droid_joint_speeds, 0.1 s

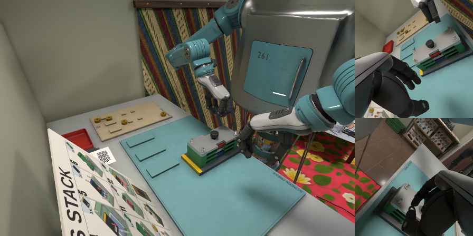R joints 48 37 -58 127 68 -74 -15, 330 -49 123, 0 0 -100, 2 100 0, 4, tips 18 33 107, 19 58 108, 7 45 65. L joints 35 43 -27 120 73 -83 -23, 414 171 152, 0 0 -100, -34 94 0, 33, tips 15 -23 125, 24 -71 126, 7 -71 125. Torso joints 322. Base. Camera 752 322 443, -49 -70 -52, -82 57 0

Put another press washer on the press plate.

[-0.03, -0.22, -0.22, -0.24, 0.05, 0.05, -0.50, 0.99, 0.000, 0.000, 0.000, 0.003, -0.009, -0.009, 0.000, 0.000, 0.000, 0.00, 0.00, 0.00, 0.00, 0.00, 0.00, 0.00, 0.66, 0.000, 0.000, 0.000, 0.000, 0.000, 0.000, 0.000, 0.000, 0.000, 0.000, 0.000, 0.000, 0.00]
